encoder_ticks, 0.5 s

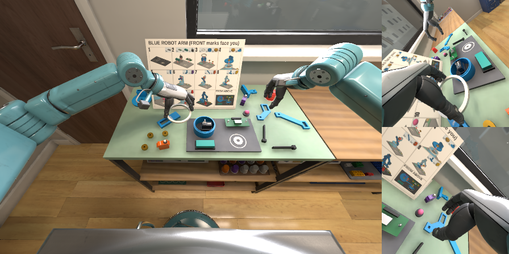R joints 68 58 -48 111 50 -83 48, 565 -313 929, 0 0 -100, 99 -10 0, 49, tips 16 14 124, 21 79 126, 4 79 126. L joints 81 34 -69 102 77 -63 -6, 525 49 904, 4 -2 -100, -38 93 -4, 93, tips 15 8 124, 21 -100 126, 4 -100 126. Torso joints 229. Base. Camera 175 0 1274, 59 0 -80, 1 -100 0
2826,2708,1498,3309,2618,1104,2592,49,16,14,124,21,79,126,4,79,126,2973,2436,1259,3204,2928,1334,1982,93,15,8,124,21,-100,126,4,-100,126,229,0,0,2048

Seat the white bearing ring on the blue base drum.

2825,2708,1498,3310,2618,1105,2592,50,16,15,124,21,79,126,4,79,126,2987,2261,1226,3149,2867,1325,2033,78,15,-5,127,20,-90,127,4,-95,126,229,0,0,2048
